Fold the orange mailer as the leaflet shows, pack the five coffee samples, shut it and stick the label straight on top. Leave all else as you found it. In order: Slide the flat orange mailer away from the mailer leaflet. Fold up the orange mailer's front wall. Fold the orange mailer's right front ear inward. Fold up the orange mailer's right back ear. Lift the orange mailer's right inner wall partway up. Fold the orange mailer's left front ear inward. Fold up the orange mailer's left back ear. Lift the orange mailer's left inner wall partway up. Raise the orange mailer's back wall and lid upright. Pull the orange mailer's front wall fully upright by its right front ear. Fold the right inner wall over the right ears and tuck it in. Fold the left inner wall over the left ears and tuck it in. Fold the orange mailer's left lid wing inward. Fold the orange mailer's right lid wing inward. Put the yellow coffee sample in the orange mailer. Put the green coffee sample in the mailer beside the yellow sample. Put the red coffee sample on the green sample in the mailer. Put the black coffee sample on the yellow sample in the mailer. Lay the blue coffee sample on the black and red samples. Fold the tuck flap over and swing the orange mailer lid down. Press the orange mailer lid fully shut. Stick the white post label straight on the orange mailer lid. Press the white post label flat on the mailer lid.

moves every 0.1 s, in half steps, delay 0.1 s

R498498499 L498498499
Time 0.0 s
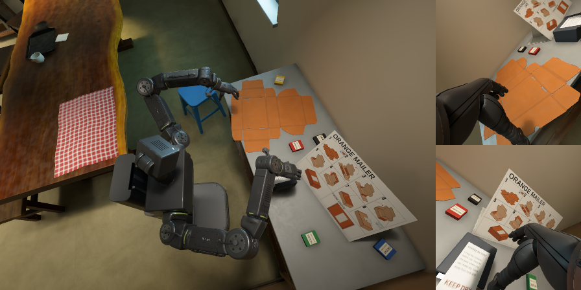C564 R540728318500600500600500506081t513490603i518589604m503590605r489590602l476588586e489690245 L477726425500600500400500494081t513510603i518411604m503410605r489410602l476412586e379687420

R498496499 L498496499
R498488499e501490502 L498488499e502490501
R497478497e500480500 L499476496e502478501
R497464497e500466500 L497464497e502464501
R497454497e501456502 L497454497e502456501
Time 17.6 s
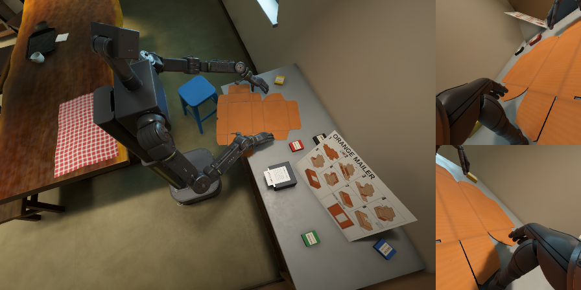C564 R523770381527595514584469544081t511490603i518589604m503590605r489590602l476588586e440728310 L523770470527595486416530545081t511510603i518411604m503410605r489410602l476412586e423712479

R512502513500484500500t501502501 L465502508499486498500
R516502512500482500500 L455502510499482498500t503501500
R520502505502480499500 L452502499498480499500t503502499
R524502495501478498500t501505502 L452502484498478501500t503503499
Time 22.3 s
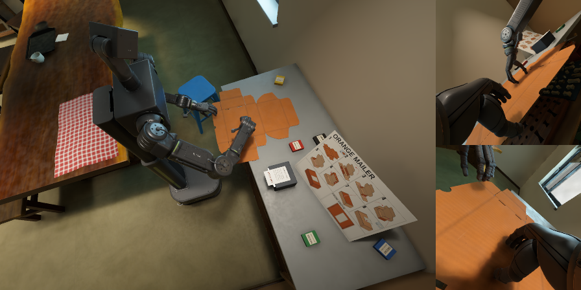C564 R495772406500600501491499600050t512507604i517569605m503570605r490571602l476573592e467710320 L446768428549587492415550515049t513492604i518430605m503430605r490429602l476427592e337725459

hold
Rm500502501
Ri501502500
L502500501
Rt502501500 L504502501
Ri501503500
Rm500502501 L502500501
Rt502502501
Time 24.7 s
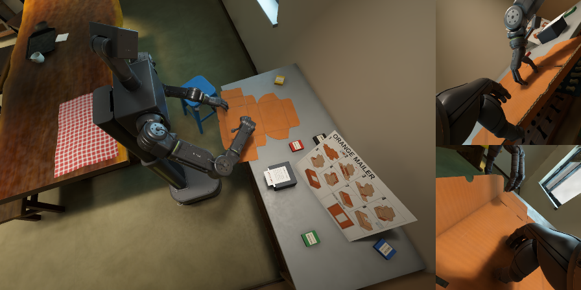C564 R495772407500600500491500600048t511508604i517569605m503569605r490571602l477573592e467710320 L466760431528596496405528511053t513495604i518430605m503429605r490429602l476427592e364734466

L554500506505500532500t501487500
Rt501501500 L552506506503500526500
L548512507503502520500
L543518507501500512500t500490499
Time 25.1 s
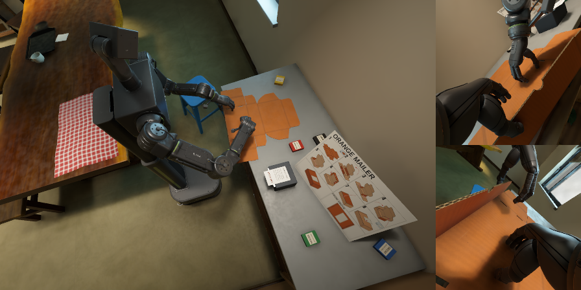C564 R495772407500600500491500600048t511508604i517569605m503569605r490571602l477573592e467710320 L474760432512599499401512512048t513491605i518430605m503429605r490429602l476427592e379736466

Ri500501500 L537522506502500506500
L533526505501500502500t500493499
L521520502t500495500
L513512501t500497500
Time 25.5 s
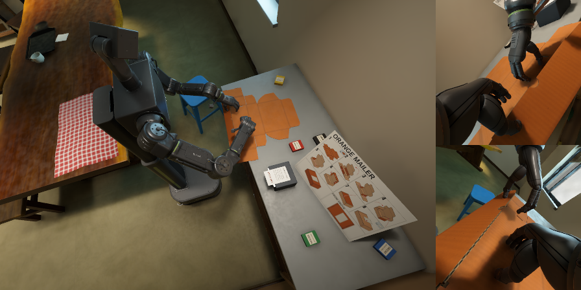C564 R495773407500600500491500600048t511508604i517569605m503569605r490571602l477573592e467710320 L479764433509600499401509512045t513487604i518430605m503429605r490429602l476427592e385736465

Lt500498500
Lt500498500
L489496499t500499500
L472484495499500496500e474498511
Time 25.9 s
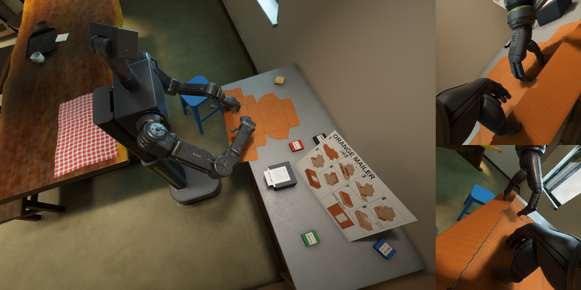C564 R495773407500600500491500600048t511508604i517569605m503569605r490571602l477573592e467710320 L479764433509600499401509512046t512488604i518430605m503429605r490429602l476427592e385736465

L455480494498500492500t501500500
L443482491499500490500t501501501
L437488491498500486500
L433488490498500484500t500501501
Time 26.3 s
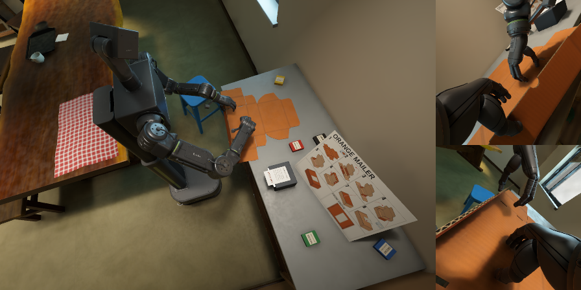C564 R495773407500600500491500600048t511508604i517569605m503569605r490571602l477573592e467710320 L471761431514599498402514512048t513490605i518430605m503429605r490429602l476427592e376735467

L433470490498500478500t500501500
L433442490496500472500
L450442493497500476500t500502499
L472462495
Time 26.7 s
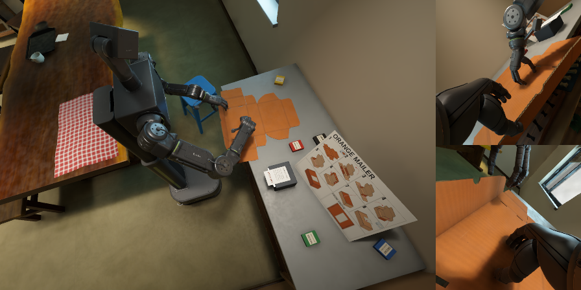C564 R495773407500600500491500600048t511508604i517569605m503569605r490571602l477573592e467710320 L460753429529596497405529512049t513491605i518430605m503429605r490429602l476427592e360733468

hold
hold
hold
L500500500
hold
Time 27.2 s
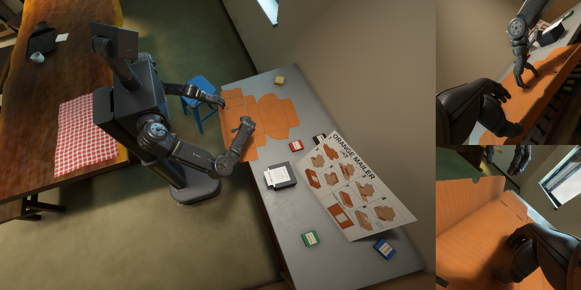C564 R495773407500600500491500600048t511508604i517569605m503569605r490571602l477573592e467710320 L459751429530595497406531512050t513492604i518430605m503429605r490429602l476427592e359732468

R499502496 L512498499501502502500
R499464496 L552494492500508508500
R496422495500502500500 L587496486502512516500
R490392486504510499500t501499500m500501500e514456453 L597514483505514526500
R476398473506520498500 L579544484505512534500
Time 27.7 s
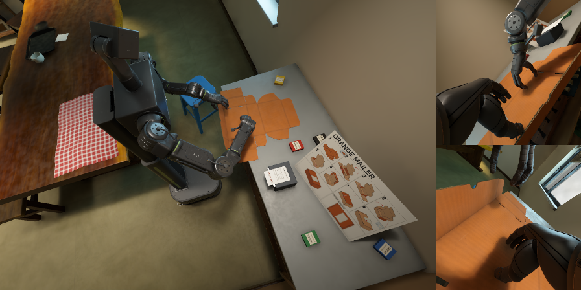C564 R495765406500600500492500600048t512509604i517570605m503570606r490571602l477573592e469706316 L469751428524597496404525516050t513492604i518430605m503429605r490429602l476427592e375735468

R464428460508532498500 L547580489507508540500
R457458452510538497500 L521598494506504538500
R454480448512542497500 L506590498506500528500
R452488449513542494500 L500568500504500515500
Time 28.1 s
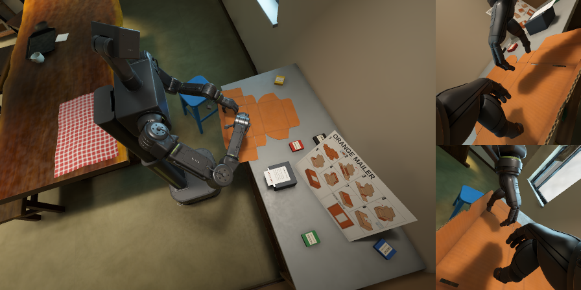C564 R490753399503600505510495599049t513508604i517570605m503571605r490571602l477573592e464703302 L477765426502600499402502521050t513492604i518430605m503429605r490429602l476427592e388735465

R452494449513542494500 L498550501
R452494449513542494500 L498534501
R452496449513542496500 L498520501
R453496451512542497500
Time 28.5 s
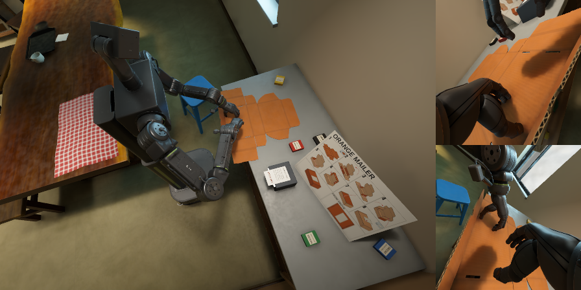C564 R482752391508599511535487593050t513508604i517570605m503571605r490571602l477573592e453705290 L477772426498600500402498521049t513492604i518430605m503430605r490429602l476427592e388736464

R455496452512542497500 Li500499500
R457496452511544495500
R457496450511544495500 L496514501m500498501
R459502451509542495500 Li500498501
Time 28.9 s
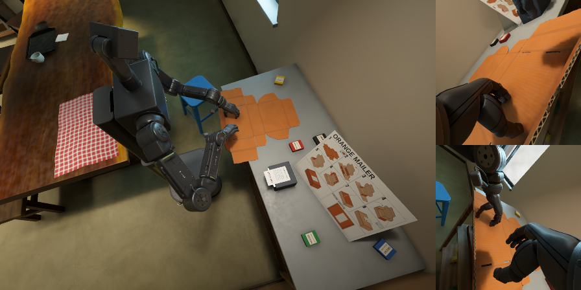C564 R475751382514598515557480580050t513508604i517570605m503571605r490571602l477573592e440706282 L477773426499600500402499521049t513492604i517431605m503431604r490429602l476427592e388736464

R467518457504538501500 Li500497501
R483538467496532509500 Lm500497501
R504564484485522519500
R520572498478510525500 Lm501498501
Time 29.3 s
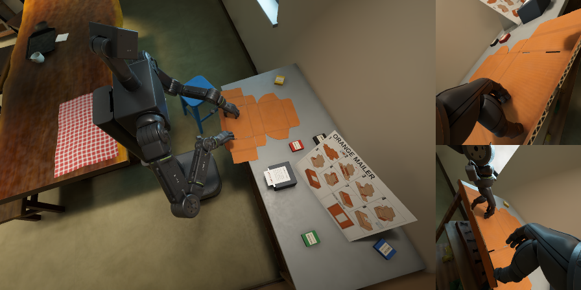C564 R470755375515598514573480565050t513508604i517570605m503571605r490571602l477573592e432709280 L477772426500600500402500521050t513492604i517430605m503430605r490429602l476427592e387736464

R520552505483502519500 Li501498500
hold
hold
Li501496501m500497502
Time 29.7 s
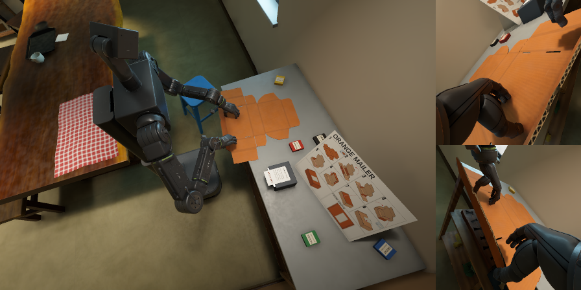C564 R472763375505600505576493565050t513508604i517570605m503571605r490571602l477573592e435712284 L477773426500600500402500521049t513492604i518431605m504430605r490429602l476427592e387736464

Lm500496502
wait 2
R502502501
R504502501
Li500496500
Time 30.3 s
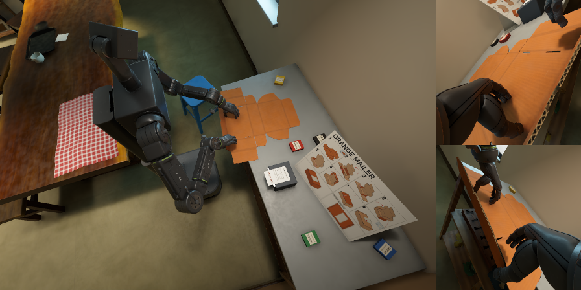C564 R472763375505600505576493565050t513508604i517570605m503571605r490571602l477573592e435712284 L477772426500600500402500521049t513492604i518430606m504430605r490429602l476427592e387736464

hold
hold
R519492509500488500500 Li500495500
R536484517500476500500 Lm500496501
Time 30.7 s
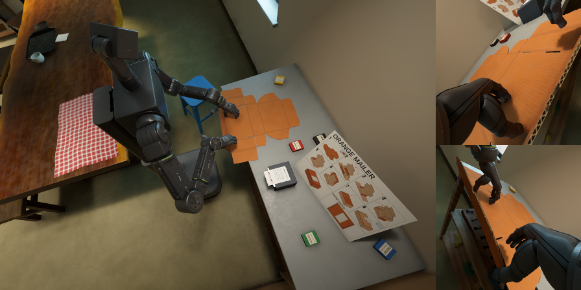C564 R473763375505600505575493566050t513508604i517570605m503571605r490571602l477573592e436712285 L477772426500600500402500521050t513492604i518430606m503430605r490429602l476427592e387736464

R543480527500464500500
R538480531500460500500
R531484537500458500500 Lm500496501
R525486539500458500500
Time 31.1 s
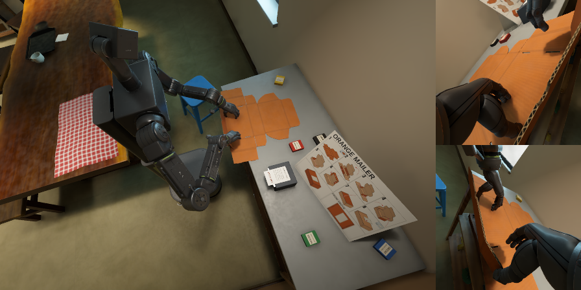C564 R479760380504600505558493581052t513506604i517570605m503571605r490571602l477573592e445708287 L477772426500600500402500521050t513492604i517430606m503430605r490429602l476427592e387736464

R519490545500458500500t500502501e553484527
R513496548502458501500t500503501
R509502554502458501500 Li501495499
R505508555500458500500t501504500
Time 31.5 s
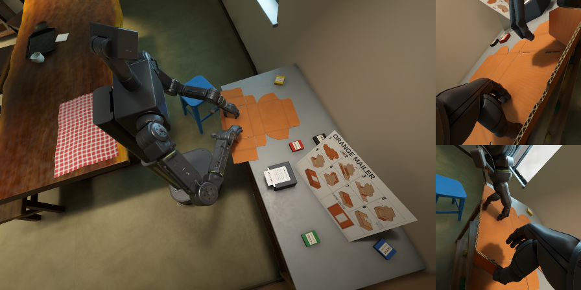C564 R482759388502600506536493593052t512506605i517570605m503571605r490571602l477573592e454706292 L477772426500600500402500521050t513492604i517430605m503429605r490429602l476427592e387736464

R498512559500460500500t501504500
R490518559500462500500
R481522557500468500500
R473526553500474500500 Lt499499501i501497501
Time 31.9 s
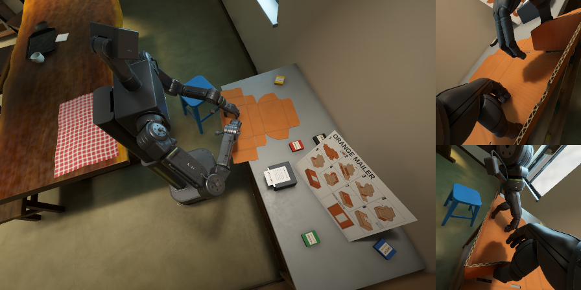C564 R480762398501600507513493599050t513508605i517570605m503571605r490571602l477573592e460708301 L477773426500600501402499521051t513493604i518428605m503430604r490429602l476427592e387736464

R465528547500480500500 Lm500495503
R461528538500484500500 Li500498501
R470518525
Rt501502499 Li500499500m500497501
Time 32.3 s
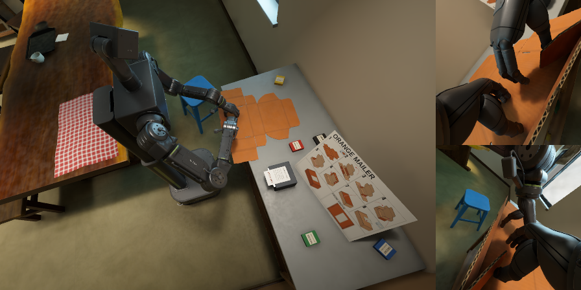C564 R474766405500600506502494600049t513509605i517570605m503571605r490571602l477573592e461712308 L477772426500600500402500521050t513492605i518428606m503430605r490429602l476427592e388736464

Lt500494499i500503500m500501500
Lt500488499i499507500m500503500
Rt501500500 Lt501481497i499511499m500505499
R500500500t500499500 Lt501487498i499509500m500503500
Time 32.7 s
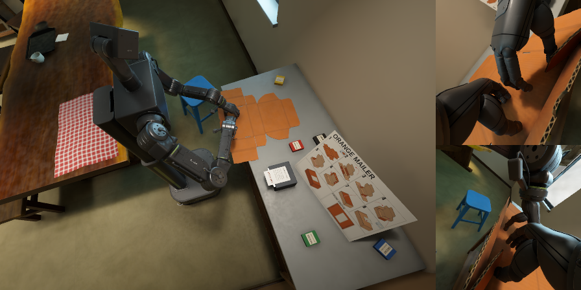C564 R474767405500600507502493600048t513510604i517570605m503571605r490571602l477573592e460712308 L477772426499600500402499521040t513483604i518430605m503432605r490429602l476427592e388736464

Lt500496499i500506500m500501500
R501498498 Lt499512502i500502501r500503500l500503500
R520488484500502500500t500499501 Lt499515502i500499501m500495501r500499500l501500500
R538474466500506500500 Li500499500m500495501r500499500
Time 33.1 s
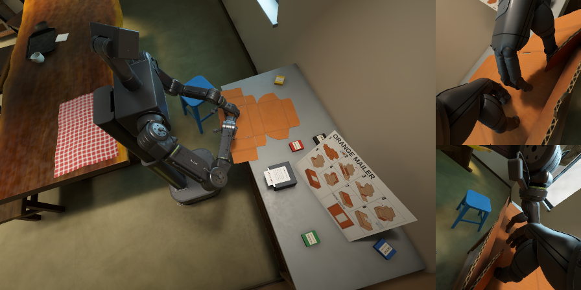C564 R475766405500600507502493600049t512509604i517570605m503571605r490571602l477573592e461711307 L477772426500600500402500521040t513484604i517430605m503433605r490430602l477429592e388736464

R544464448500508500500t501498501 Lt500510500i500499500
R532458437500510500500 Lt500508500
R513446434500510500500 Lt500509500m500496501
R497438438502508499500t500501500 Lt500505500m500495501
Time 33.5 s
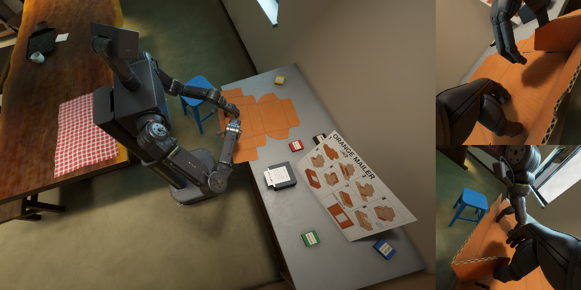C564 R481759395501600507508493599051t513507605i517570605m503571605r490571602l477573592e460705298 L477773426499600500402499521051t513494605i518429605m503432605r490429602l477427592e388736464

R504434447506508498500 Lt500499500
R523440456513508494500 Lt500497500m500495501
R559466465518506491500 Lm500495501
R586498468523504487500
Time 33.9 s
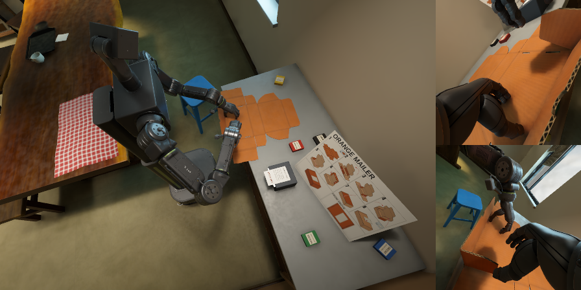C564 R484749386504599513512486598050t513508605i517570605m503571605r490571602l477573592e457698289 L477773426500600500402500521051t513494605i518428605m503431605r490429602l477427592e387736464

R608518470527504484500 L497514503503500495500t500498500i501501501m500495501
R614526468526504482500 L497516503504502484500
R616526470526504482500 L497516505506502476500t500497500i500502501m500495502
R614528470526504482500 L497518505507504473500i500501500m500496501
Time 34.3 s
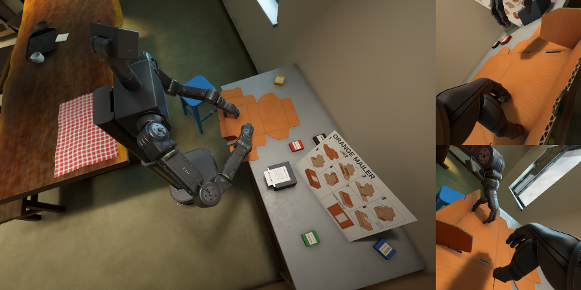C564 R504752381514595528512470595050t513508605i517570605m503571605r490571602l477573592e456698289 L477773426508600501403507522053t513495604i518430606m503428605r490429602l477427592e384736464

R614528470528504482500 L497518505505502480500t499495500m500497501
R608528472526504482500 Lt498494500
R576522481517502487500
Lt497493500
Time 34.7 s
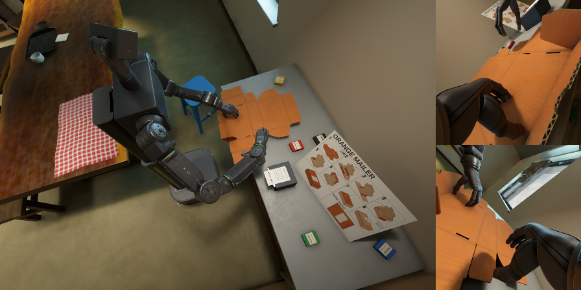C564 R522756377523588542509455589050t513508605i517570605m503571605r490571602l477573592e455708296 L477773426517598503404516523053t514495604i518430606m504428605r490429602l477427592e380736464

R511506501 Lt497492500i499500500m500498501
hold
Lt497491499
hold
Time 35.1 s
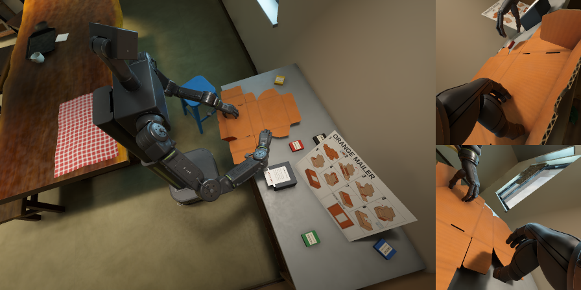C564 R523756376524587543509454588050t513508605i517570605m503571605r490571602l477573592e455709297 L477773426517599503404516523053t514495604i518430606m503428605r490429602l477427592e380736464

Lt497490499m500499501
Lt496490500i499500499
R502502506 Lt496489500
Lm500500501
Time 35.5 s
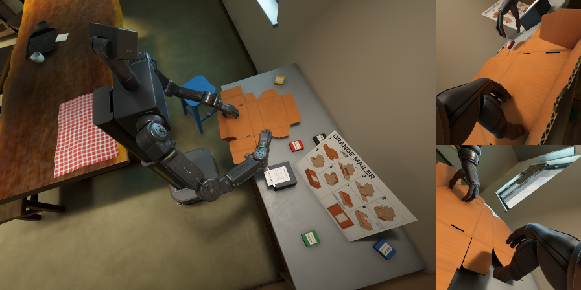C564 R523756377524587543509454588050t513508605i517570605m503571605r490571602l477573592e455709297 L477773426517599503404516523052t513494604i517430605m503428605r490429602l477427592e380736464

hold
Lt497489500i501500501m500500502
Lm500501502
Lt497490500
R502514501 Lt497490500
R501536504 L502516506
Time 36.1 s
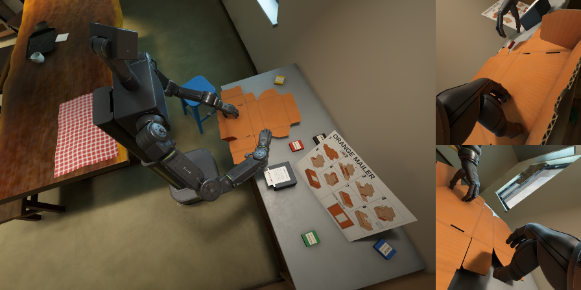C564 R523757377524587543509454588050t513508605i517570605m503571605r490571602l477573592e455709297 L477773426517599503404516523050t512492605i518430606m503428605r490429602l477427592e380736464

R501556504
R502566506 Lm500502502
R499556511 Lm500502501
R498536521e501514525
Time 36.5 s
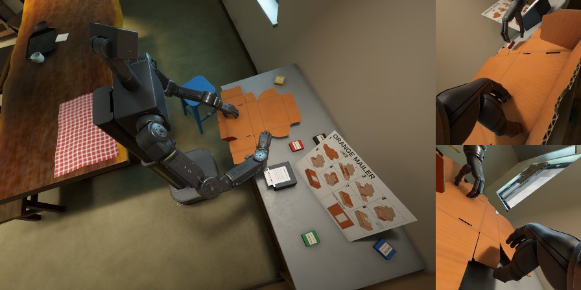C564 R523766377524587543509454588050t513508605i517570605m503571605r490571602l477573592e454715303 L477773426517599503404516523049t512491605i518430606m503428606r490429602l477427592e380736464

R495516528499500498500e504506513 Lt498492500
R496500530501500496500 Lm500502501
R492488525501498489500
R490476517501496483500 Lt498492499m500503501
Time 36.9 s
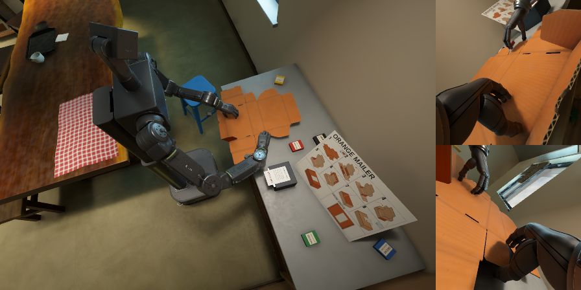C564 R523768381525587543508453588050t513508605i517570605m503571605r490571602l477573592e454716304 L477773426517598503404516523049t512491605i518430606m503428606r490429602l477427592e380736464

R487470514501494481500t500501499 Lt498493499
R487468514501492481500
R487468520496490485500t501503500 L504516505498500509500t499493499
R489468526490488493500 L506516507498500521500m500503500
